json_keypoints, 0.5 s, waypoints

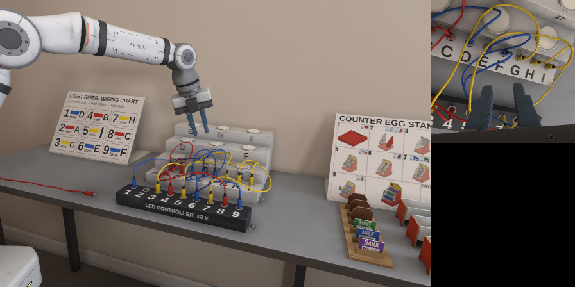R 567 404 223, 26 21 -94, 96 1 26, 24. Base. Camera 584 -418 427, 4 96 -29, 100 -3 3
{"arm": {"points": [536.1, 378.6, 336.5, 545.4, 403.6, 217.4, 588.1, 404.3, 229.2]}, "base": [0.0, 0.0, 0.000]}

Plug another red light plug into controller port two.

{"arm": {"points": [363.0, 410.9, 348.0, 398.3, 387.8, 233.6, 433.8, 409.5, 248.7]}}
